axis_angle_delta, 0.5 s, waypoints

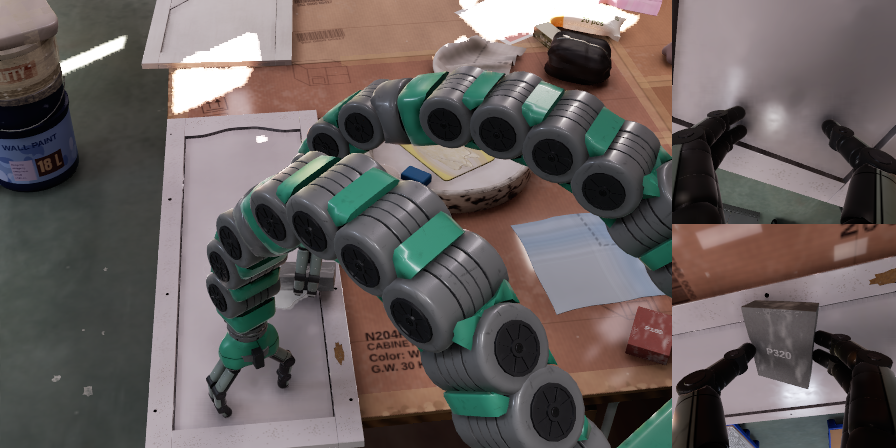R 731 36 73, 9 9 -99, -72 69 0, 62, tips 0 -40 145, 12 39 146, -12 39 146. L 615 244 26, 0 1 -100, -23 -97 -1, 84, tips 0 51 145, 12 -50 147, -12 -50 147. Camera -193 755 1196, 58 -49 -66, -65 -76 -1

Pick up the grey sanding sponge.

right position: 2.9 2.4 -2.8; rotation: 0.10 -0.04 0.99 8.3; gripper: 6.1; thumb: 0.0 0.1 0.0; index: 0.0 0.0 0.0; middle: 0.0 0.0 0.0
left position: 0.0 0.0 -0.4; rotation: -0.96 0.26 0.07 0.7; gripper: 8.4; thumb: 0.0 0.0 0.0; index: 0.0 -0.1 0.0; middle: 0.0 0.0 0.1
